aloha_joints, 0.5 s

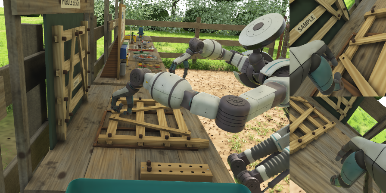R joints 144 100 -90 135 84 -72 27, 528 -424 159, -1 0 -100, 98 17 -1, 52, tips 21 22 153, 30 94 155, 5 94 155. L joints 117 45 -73 88 77 -61 9, 902 182 79, 3 -1 -100, -84 55 -3, 11, tips 24 -36 133, 26 -81 135, 9 -54 92. Torso joints 272. Base. Camera 834 1540 588, -3 -96 -29, -100 2 5
[2.042, 0.790, -1.281, 1.536, 1.341, -1.065, 0.154, 0.09, 0.024, -0.036, 0.133, 0.026, -0.081, 0.135, 0.009, -0.054, 0.092, 2.513, 1.743, -1.562, 2.356, 1.471, -1.252, 0.471, 0.44, 0.021, 0.022, 0.153, 0.030, 0.094, 0.155, 0.005, 0.094, 0.155, 0.272, 0.000, 0.000, 0.000]

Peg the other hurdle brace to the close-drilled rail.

[1.995, 0.982, -1.229, 1.578, 1.460, -1.061, -0.018, 0.10, 0.024, -0.035, 0.133, 0.026, -0.081, 0.135, 0.009, -0.054, 0.092, 2.512, 1.743, -1.563, 2.356, 1.470, -1.253, 0.472, 0.43, 0.021, 0.022, 0.153, 0.030, 0.094, 0.155, 0.005, 0.094, 0.154, 0.272, 0.000, 0.000, 0.000]
